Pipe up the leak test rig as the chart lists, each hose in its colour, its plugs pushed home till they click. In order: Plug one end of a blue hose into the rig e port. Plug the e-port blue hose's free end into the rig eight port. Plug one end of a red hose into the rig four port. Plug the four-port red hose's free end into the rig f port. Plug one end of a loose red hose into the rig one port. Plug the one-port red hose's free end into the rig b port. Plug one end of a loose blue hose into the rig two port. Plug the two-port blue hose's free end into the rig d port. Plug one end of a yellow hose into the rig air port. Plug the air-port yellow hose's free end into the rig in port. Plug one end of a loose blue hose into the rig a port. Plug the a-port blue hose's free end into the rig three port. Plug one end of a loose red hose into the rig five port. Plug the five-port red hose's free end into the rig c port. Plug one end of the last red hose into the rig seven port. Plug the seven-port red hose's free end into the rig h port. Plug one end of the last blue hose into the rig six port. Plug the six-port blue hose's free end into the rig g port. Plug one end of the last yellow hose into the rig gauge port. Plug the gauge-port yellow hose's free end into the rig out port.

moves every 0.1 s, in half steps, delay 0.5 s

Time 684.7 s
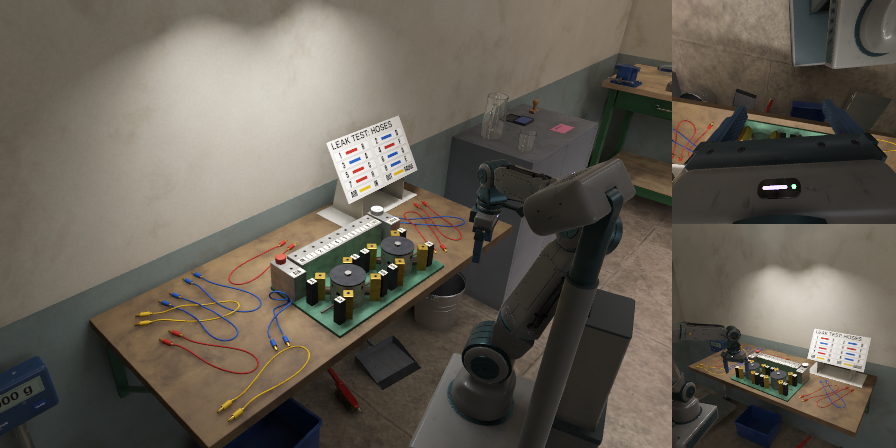C531 R607709563500600500452500412110e629639478

hold
R500496500
R500484500e500484500
R500466500e500466500
R500452500e500454500
R500446500e500454500
R500446500e500456500
R500452500e500456500
R500456500e500456500
R500458500e500456500
R500458500e500456500
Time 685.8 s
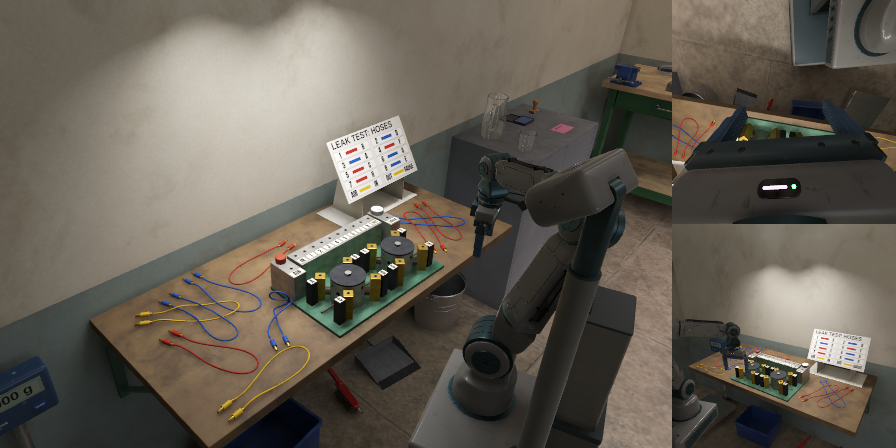C531 R607703563500600500452500412110e629633478

R500458500e500456500
R500464500e500456502
R500478500e498464502
R500494500
hold
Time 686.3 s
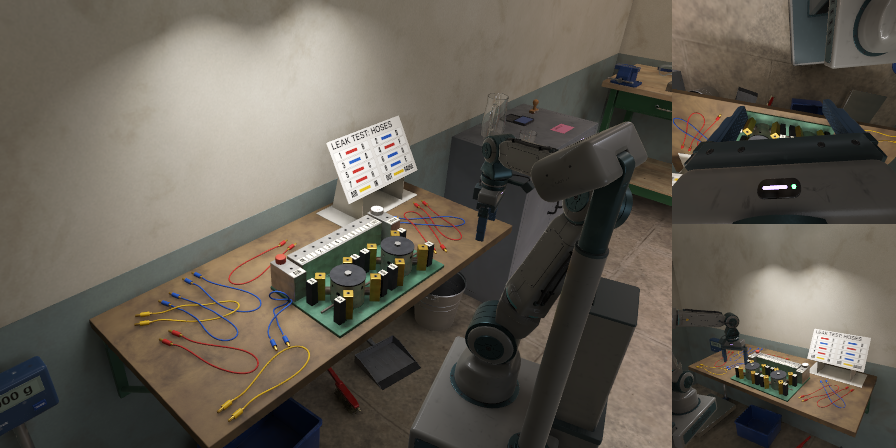C531 R607690563500600500452500412110e630622478

hold
hold
hold
R486506502494504492460
R468516504490508482460
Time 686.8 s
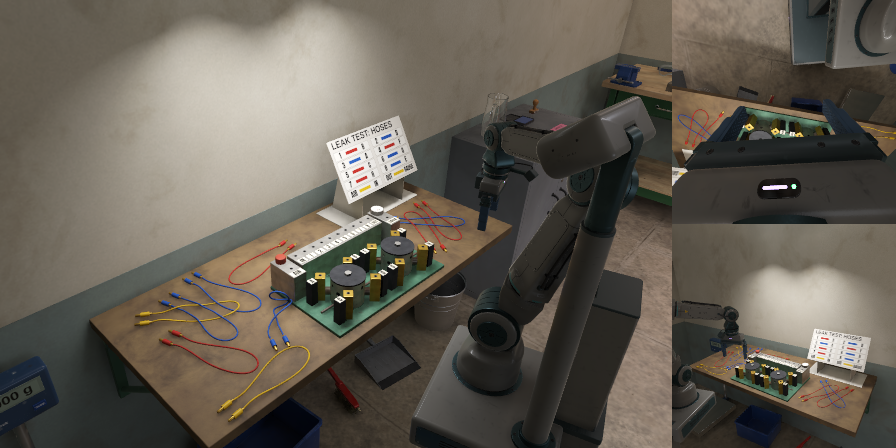C531 R607683563500600500452500412110e629613478

R436532508482514472460
R414542509480518466460
R398550507480518468467
R390552501482514474500
R388550487486512482500
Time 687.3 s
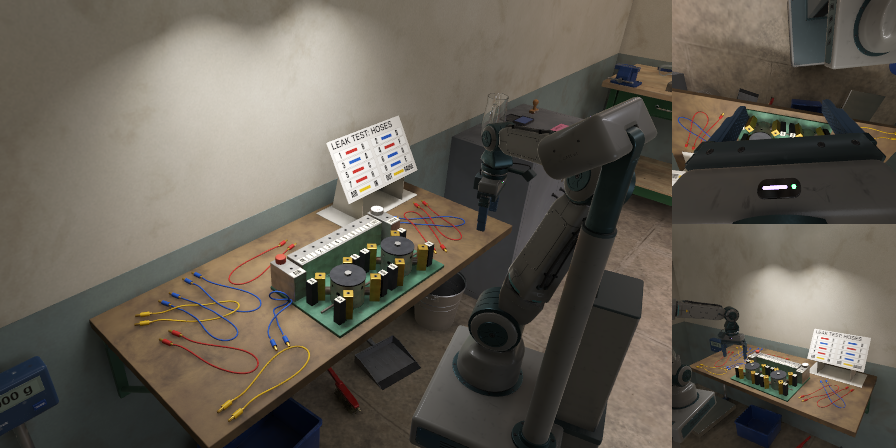C531 R606684563503600497450499413093e628613479

R386548475488510486500
R386546465488510490500
R384546463488508492500
R384546461490508492500
R384546459492510492500
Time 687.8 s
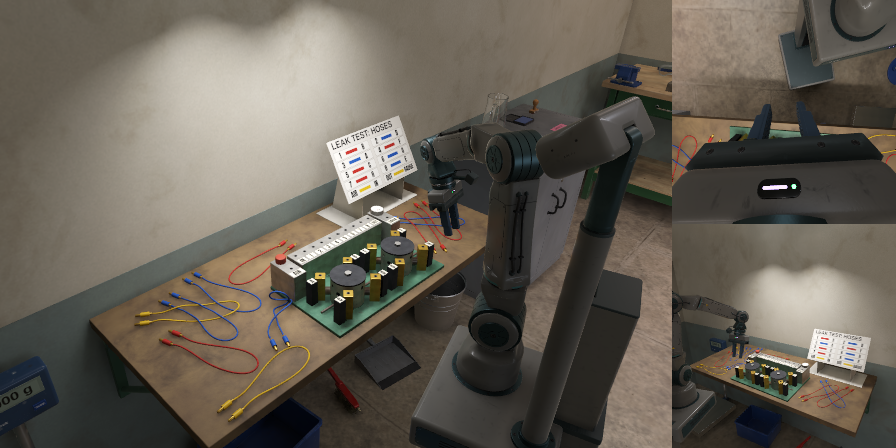C531 R582696564526594479439500421035e594608496

R386542451492510494500
R390538443490510496500e428532497
R397528429488508498500e442526486
R401522417488508500500
R403518409488508500500
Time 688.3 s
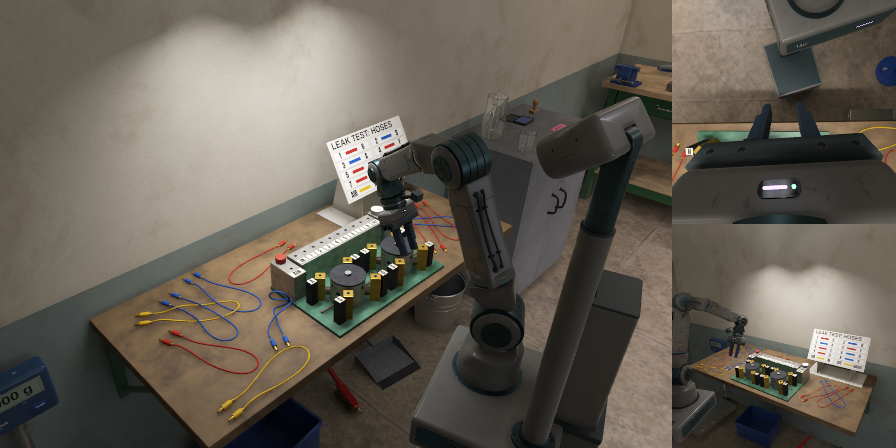C531 R553708555533589468433498426035e569614503

R405518407488508498500
R407522409486508494500
R413530411484510492500
R429550418480516484500
R443570426476520478500e418570503
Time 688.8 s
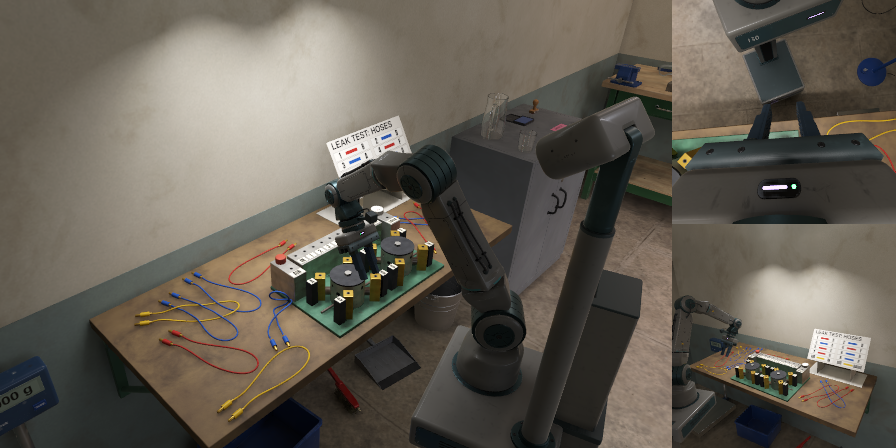C531 R527716538533584458428494431035e552621502

R456586436474524472500
R464588446474524472500
R476572460480520476500
R486550474486514484500
R494524488492506492500
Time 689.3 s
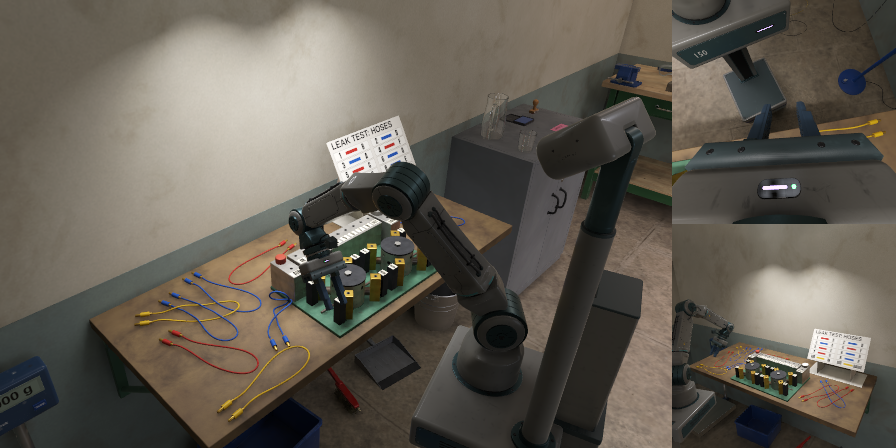C531 R506725516536574443421493440035e539629498

R498508496
hold
hold
hold
B503500499
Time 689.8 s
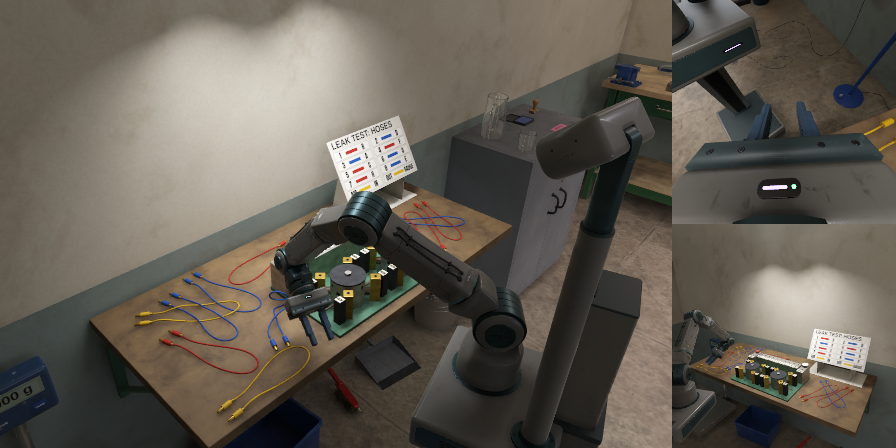C531 R499742505539555426411500454035e522648502

B513500497
B528500494
B543500491
B555499489
B562499487
B565499487
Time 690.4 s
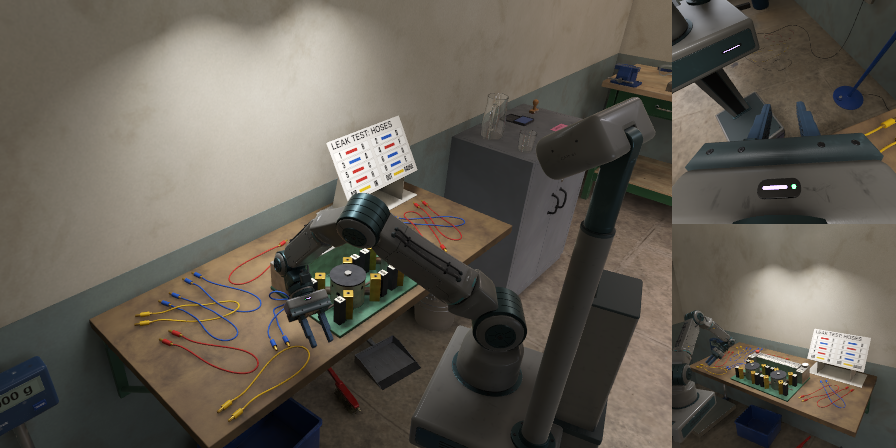C531 R498743505539554426411500454035e521650503

B564499489
B559499489
B549500491
B536500494
B521500497
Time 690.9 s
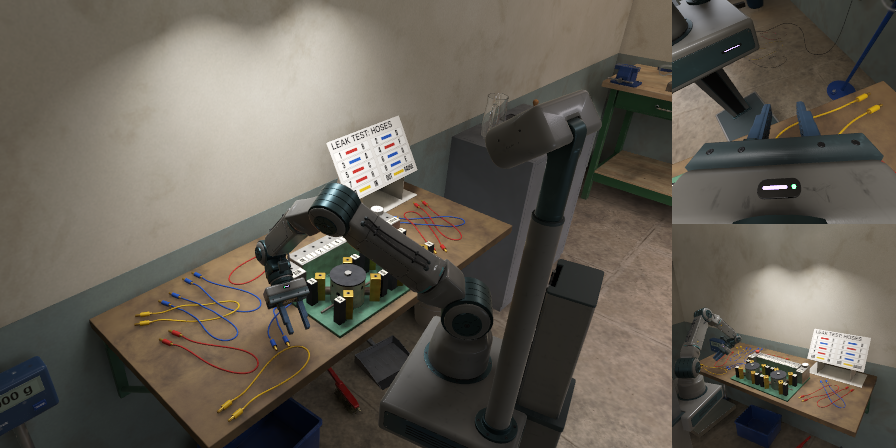C531 R481743519536555425410500456035e503650517

hold
hold
hold
hold
hold
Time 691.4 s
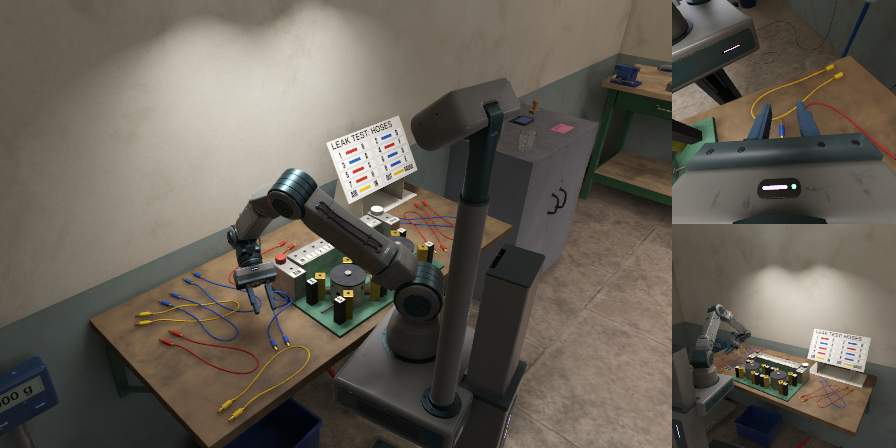C531 R458743537534554423409500459035e480650534

hold
R498482506504498504500
R496462514508496510500
R492432526518490518500
R488414536526488524500
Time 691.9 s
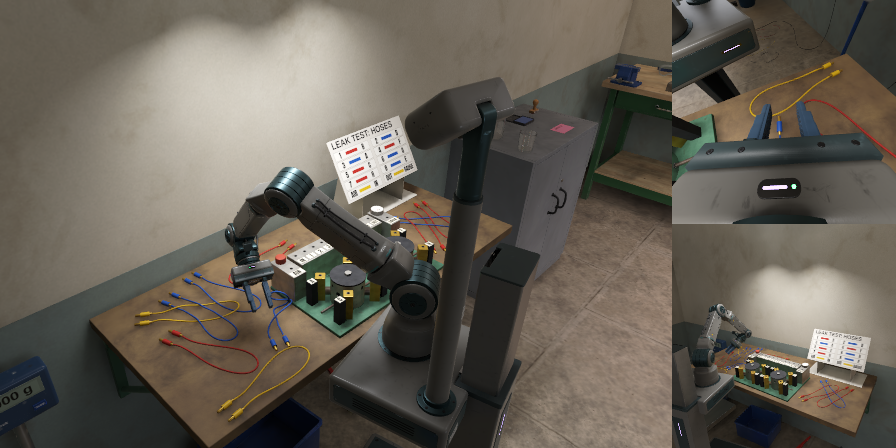C531 R457743538534554423408500460035e479650535

R478410554534488526500
R471426574538490526500
R461456598540492522500
R455482614540496518500e494506506
R455506620538498514500
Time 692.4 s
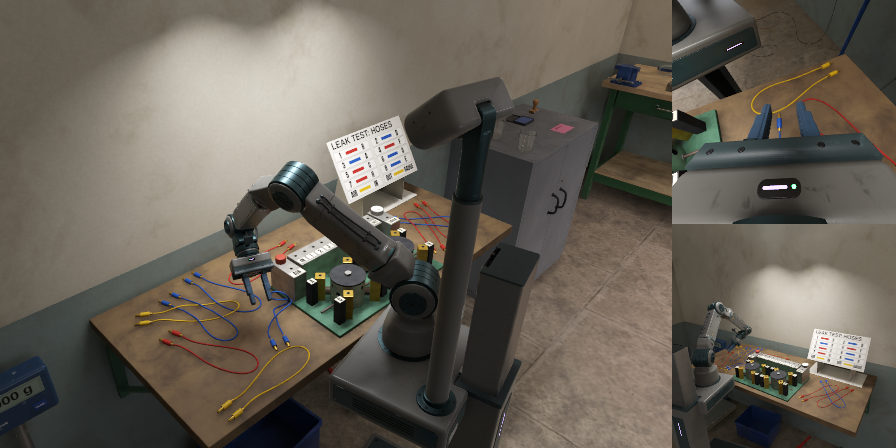C531 R456736541532561428410497457035e483644533

R457522610532500510500
R469528584524500506500
R480526556516500504500
R490516526
hold
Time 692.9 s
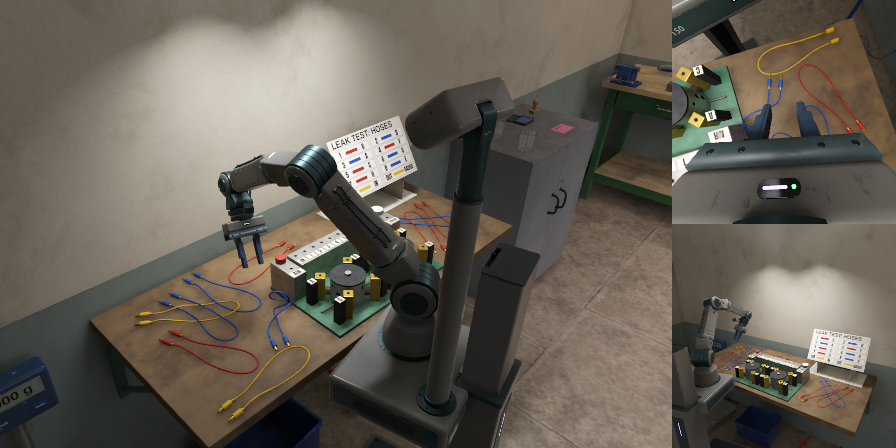C531 R448721561523586454415495448035e491634530

hold
R500502500
hold
hold
R508510488496502498500
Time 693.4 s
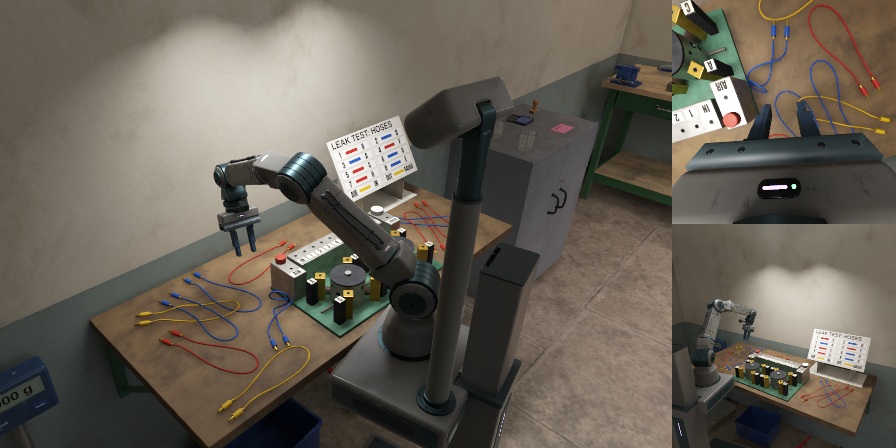C531 R441725580518594471415500447035e486641535

R516522470490504494500
R526540446480506490500
R535554428472508486500
R543560414468508484500
R547554406466508484500e486514496
R549546400464508482500
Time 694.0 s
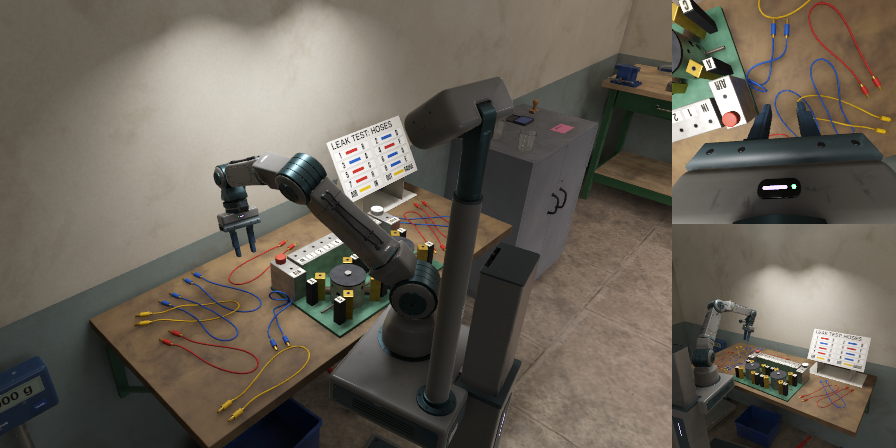C531 R442726579518594470415500448035e486641535

R549540402464510482500
R543548414466508482500
R538560430468508482500
R526574450472506484500
R516572468480504488500
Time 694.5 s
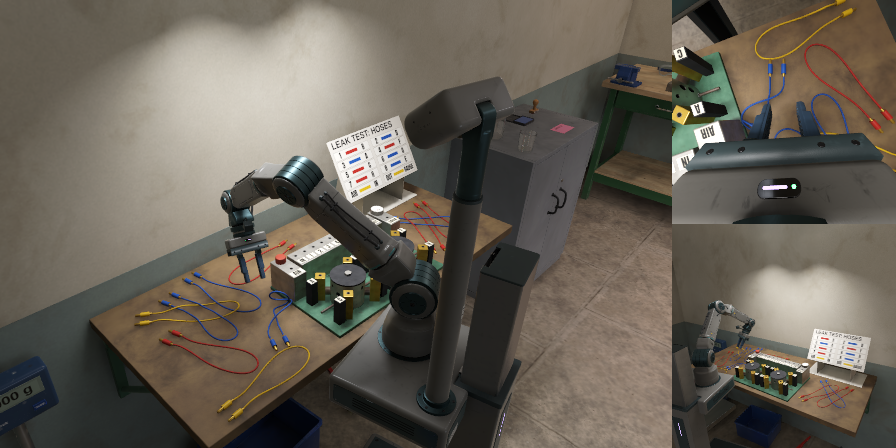C531 R450739561525582449412498453035e484643535

R508556484488502494500
R504536494e482534506
R500516498
R500506500500500500500
R500500500
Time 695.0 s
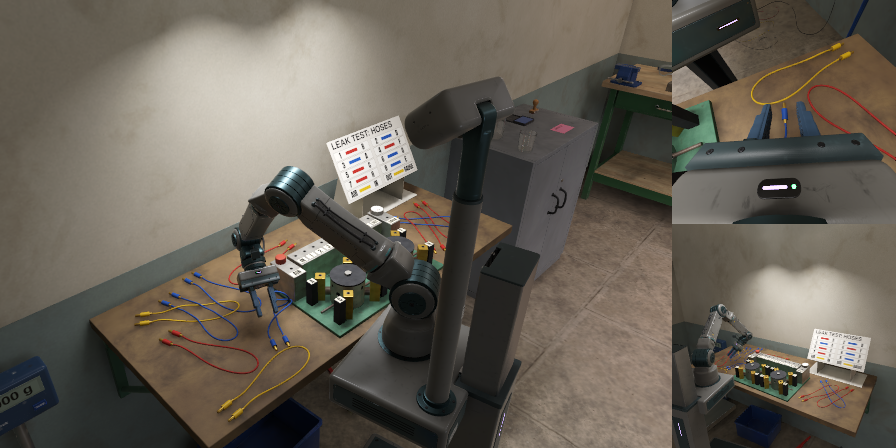C531 R460753541532560426408499460035e478652538

hold
hold
R502512496502500500493
R506524492502498500500
R508534488
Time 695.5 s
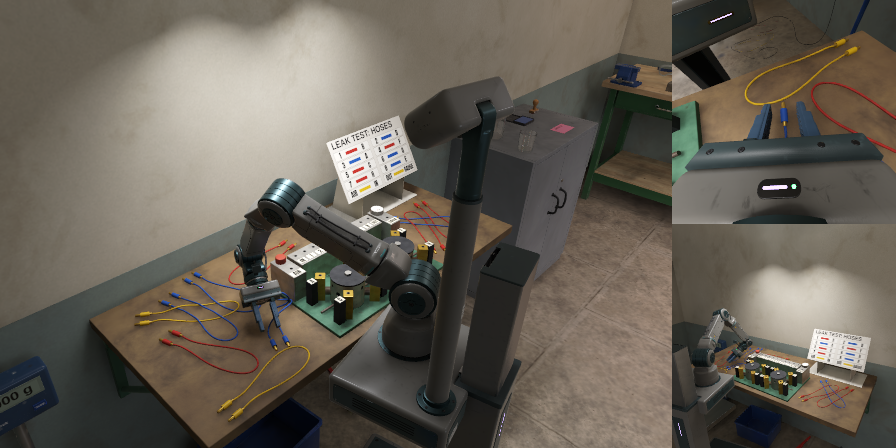C531 R461761539533554423408500461035e474660540

R508538490500498500500
R506534494
R502528498
R500518500
R500512500
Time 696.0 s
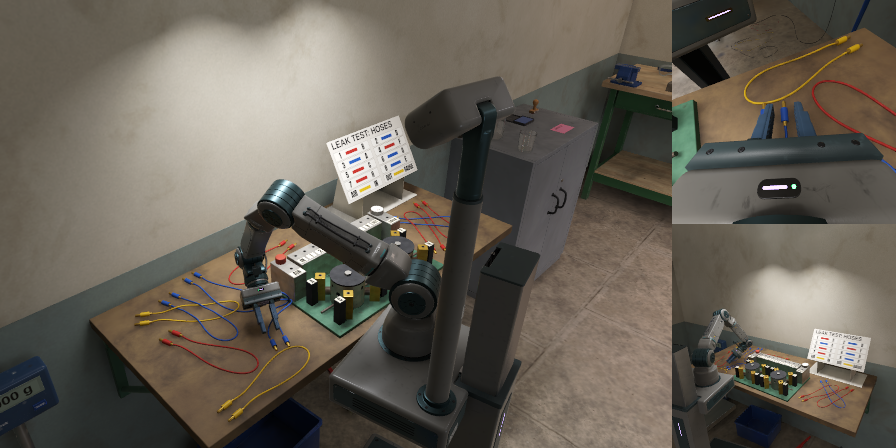C531 R462763538533555423408500461028e474661540

hold
hold
hold
R500500500500500500472
hold
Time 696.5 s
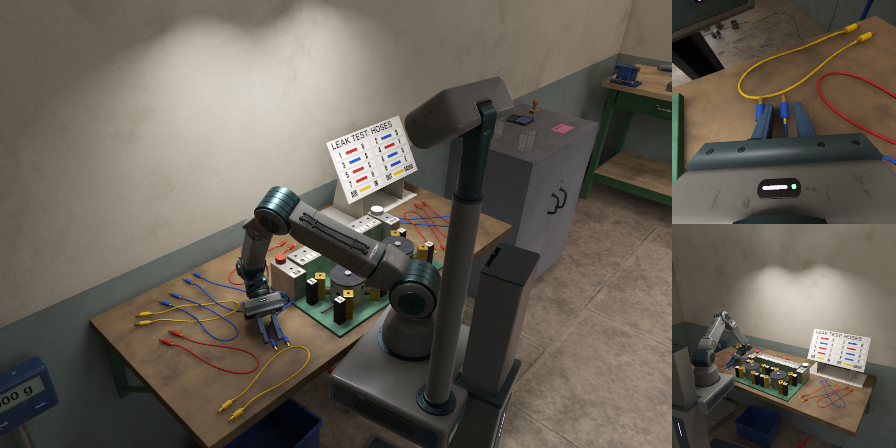C531 R463771537534555423408500460028e471666540

hold
hold
hold
hold
R500486500
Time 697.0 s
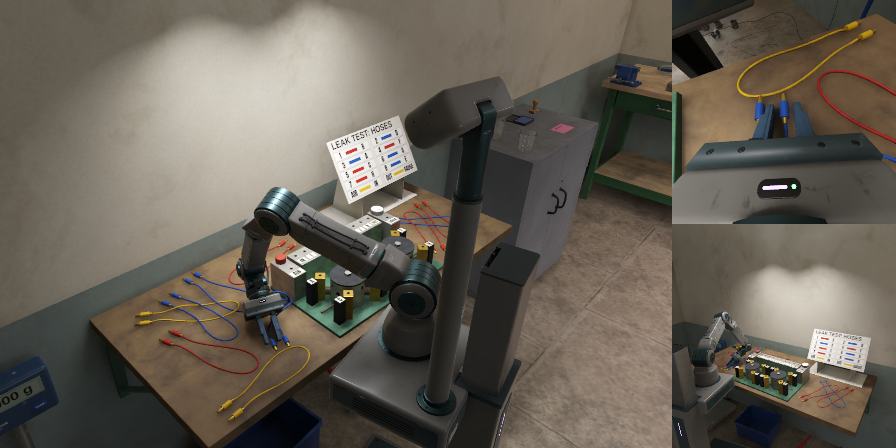C531 R463772537534555424408500460013e471666541

R502468502500500504500
R502440512498500514500
R504418524496500528500e544426506
R504400538496498546500
R508392548498496560500
R508388556502492570500
R508390560509490572500
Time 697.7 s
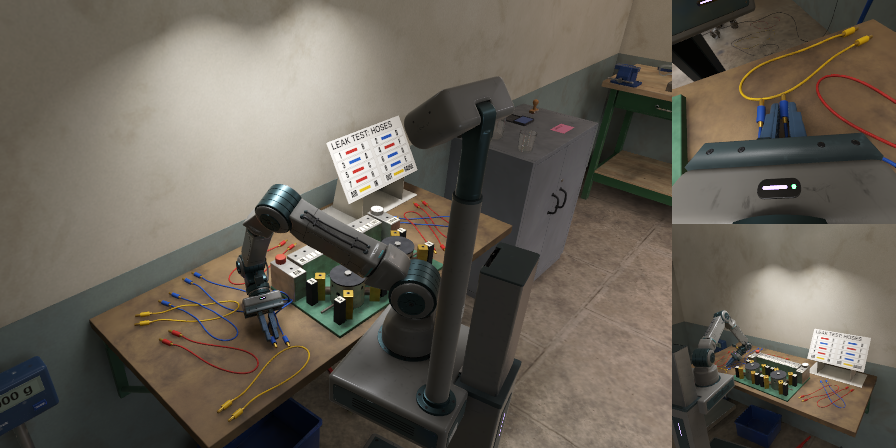C531 R463768537533556424408498460012e472664540

R506390560517488572500
R510396564522486570500
R523414574526488564500e592436487
R537440584526490556500
R553468594528494546500
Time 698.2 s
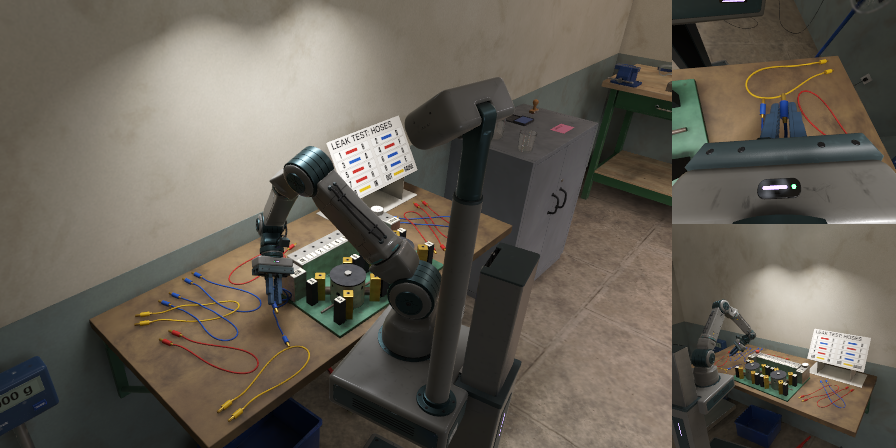C531 R464742548506565424421457457012e490640543

R563486602528498540500
R571496606530498534500
R575502607534498530500
R583502599536496528500
R593500589536496524500
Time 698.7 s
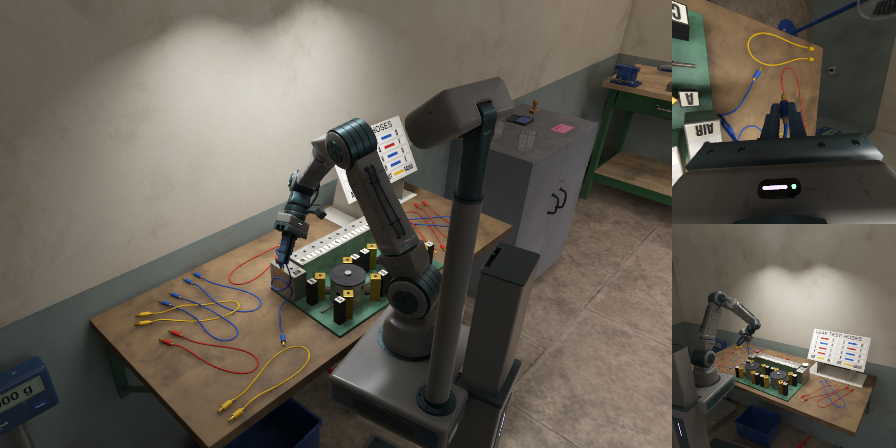C531 R470721566474574438457434438012e515622542

R601500579538496520500
R609502571538498518500
R612502565540496514500e540494506
R614502565540494510500
R608510567540492506500
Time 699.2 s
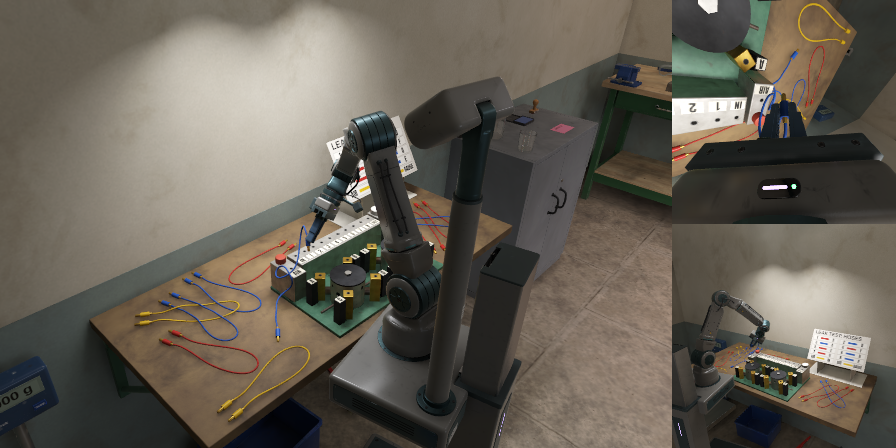C531 R489720592454578459477444420012e527619548

R603522571540490502500
R593540573536486498500
R577552571532484498500
R554562558524486498500
R534560540516490498500
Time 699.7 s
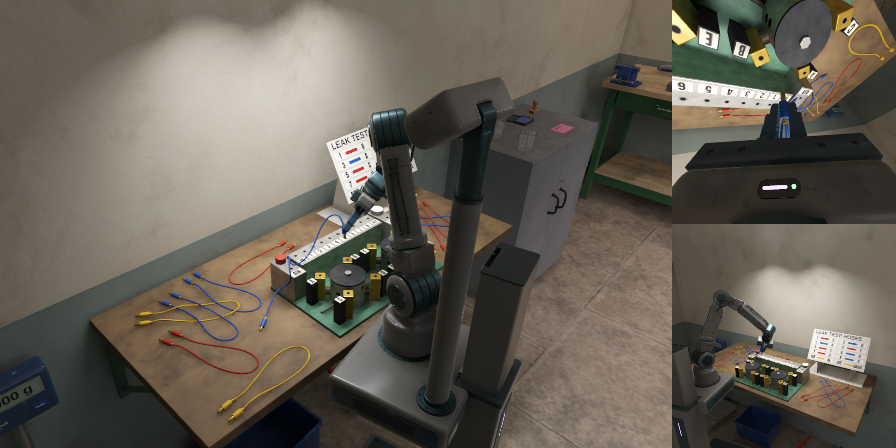C531 R517721610444581484486472405013e538617550

R516546518
R506532506
R500516500
R500506498500500500500
hold
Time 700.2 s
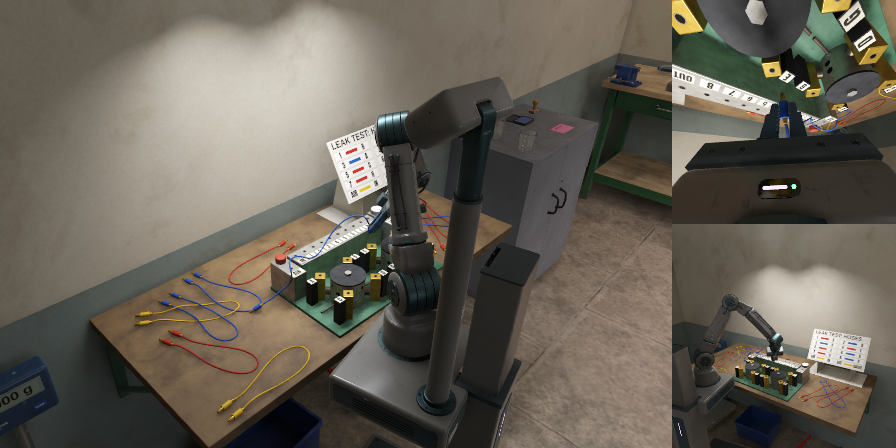C531 R536732626445584500498498400013e543623563

hold
hold
R498506504500500508500
R498512506500500516500
R500518506500500516500e508522530
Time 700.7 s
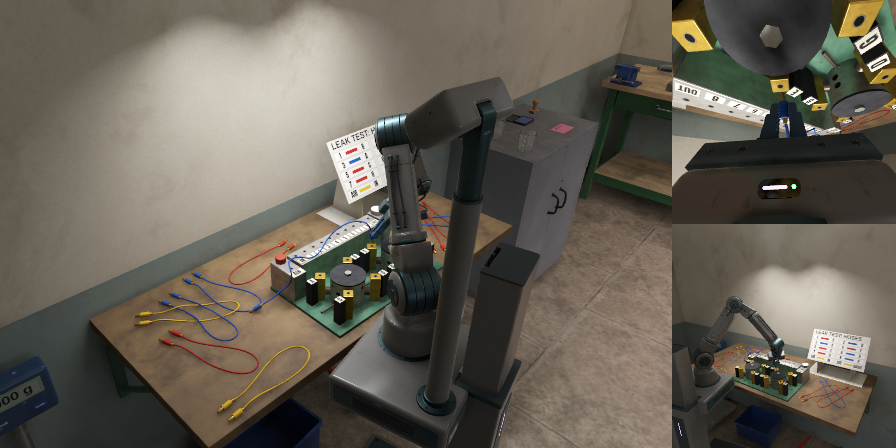C531 R538738628446584501499500400013e544627569

R500518504e502518524
R498518502
R500516500
R502516500
R500516500
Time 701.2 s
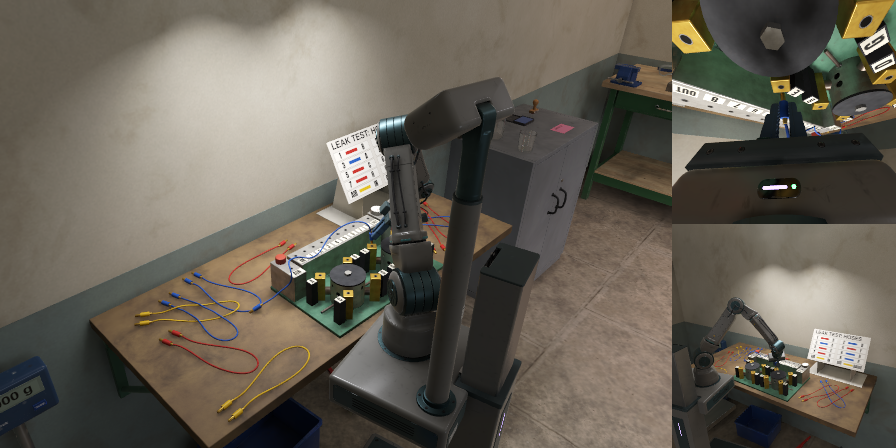C531 R537740628441580501499500400013e545629571

hold
hold
hold
hold
R498514500
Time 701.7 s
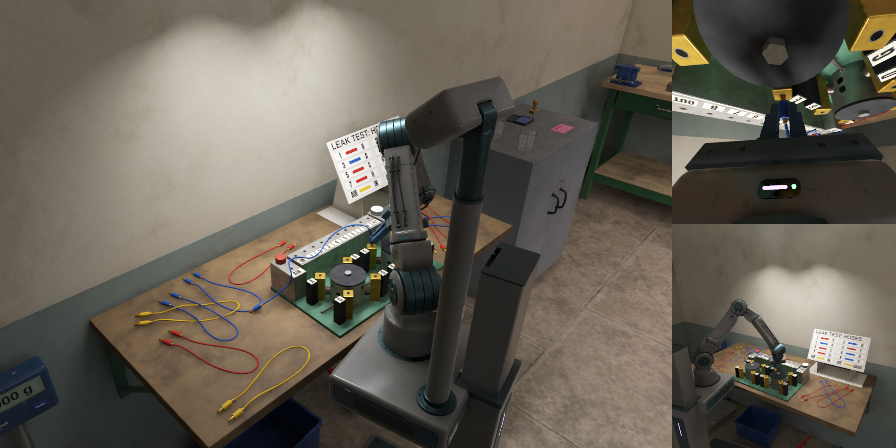C531 R538744628439579501499500400013e545632575

R498524500
R498530500
R496532500498500496500
R496526500
hold
hold
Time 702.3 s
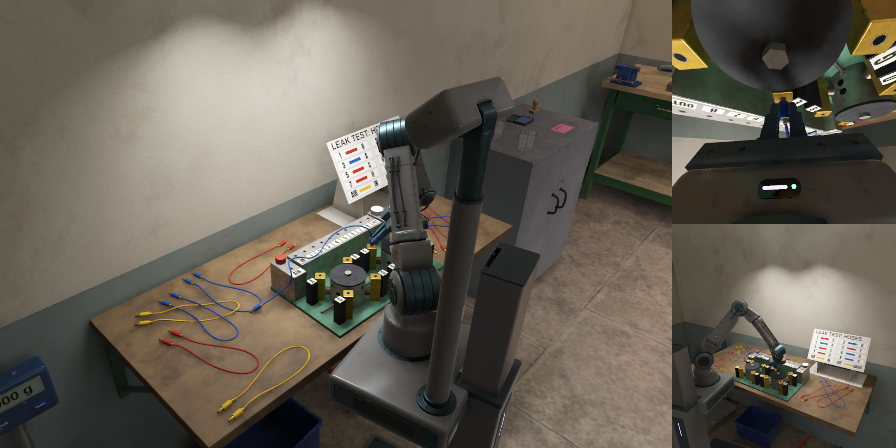C531 R538745629439579501499501400013e546632576

hold
R496514500
R498508500498500496500
R498502500
R500498500500500498500
R500496500
